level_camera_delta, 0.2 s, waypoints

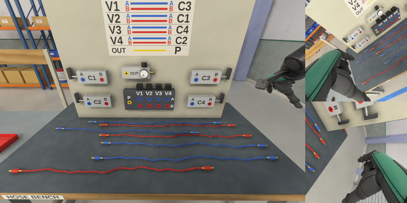R 477 205 427, 61 79 1, 1 -1 100, 72, tips 15 -12 123, 15 106 124, 6 44 74, -10 40 66, -21 39 60. L -331 -47 182, 0 100 0, 0 0 -100, 72, tips 15 12 123, 16 -106 124, 6 -44 74, -10 -40 66, -22 -39 60. Base. Head 0 22. Camera 501, 0 46 89, 100 0 0

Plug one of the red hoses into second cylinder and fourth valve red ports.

R500500500500500500499t500500500i500500500m500500501r500500501l500499501 L492502503501499498499t500500500i500500500m500500501r500500500l501500500 B500500500
